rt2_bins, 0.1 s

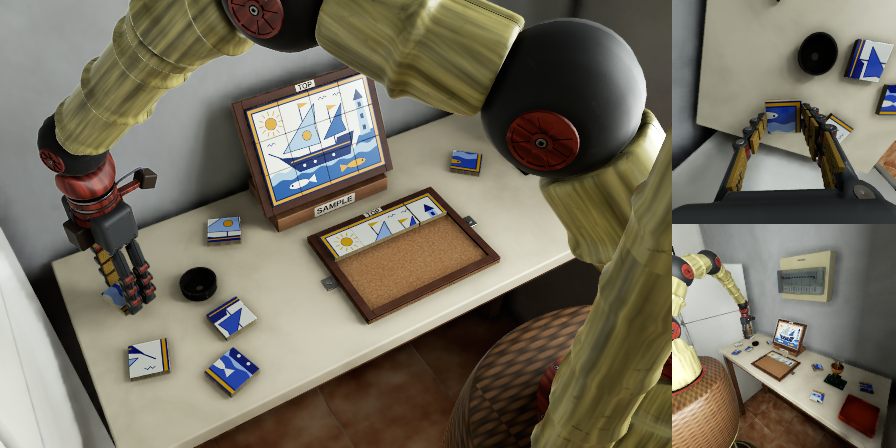R 576 437 875, 0 0 -100, -90 -44 0, 56. Camera -140 424 1663, 63 -30 -72, -43 -90 0

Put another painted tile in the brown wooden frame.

0 120 109 131 127 128 101 159
